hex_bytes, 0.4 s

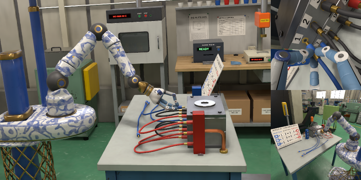R 172 572 1765, 82 56 -13, -56 83 8, 8, tips 0 -14 142, 9 1 144, -12 2 145. Base. Camera 1525, -2 26 97, 100 6 0

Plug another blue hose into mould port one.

80B7CD83C79380D7F5F32800800800800800800800800800800800800
